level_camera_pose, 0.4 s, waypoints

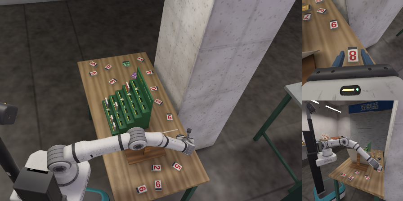R 385 1527 968, 5 67 74, 100 0 -8, 52. Base. Camera 1572, 9 77 64, 99 -11 0
R596882492505567574600500492052 B500500500

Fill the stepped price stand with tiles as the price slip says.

R596888492505567574600500493052
